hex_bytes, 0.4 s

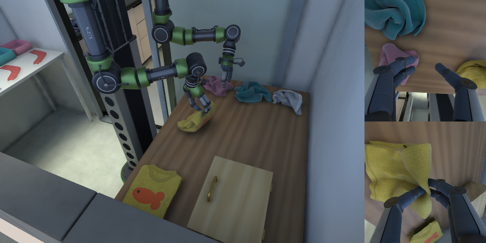R 46 688 774, 34 91 -25, 72 -42 -54, 0, tips 0 -7 142, 12 10 145, -12 9 145. L 180 686 1000, -1 100 0, -40 0 -91, 40, tips 0 29 146, 12 -28 147, -12 -28 147. Base. Camera 813, -5 69 72, 100 7 0

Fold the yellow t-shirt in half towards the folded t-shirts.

7B28C26296459345EFFFF800800800800800800800800800800800800800800800AFC800800800800800800800800800800800800
